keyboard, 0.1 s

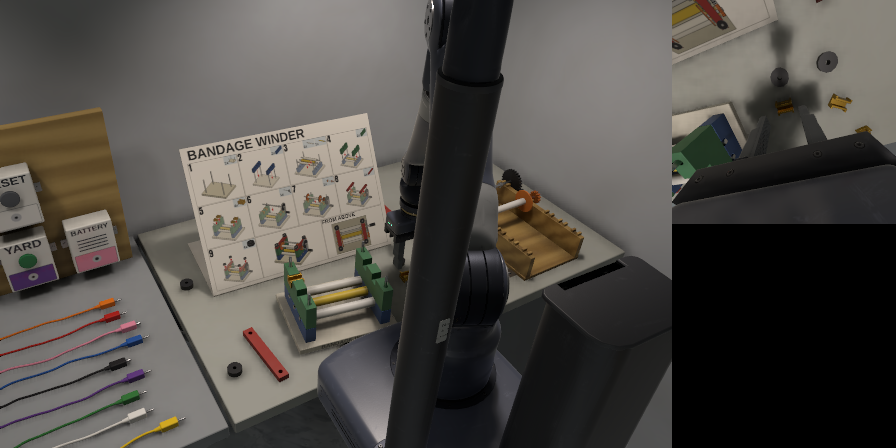R 182 796 976, 0 100 0, 90 0 43, 44. Base. Camera 851, 2 59 81, 100 -4 0

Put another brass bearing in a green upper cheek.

-
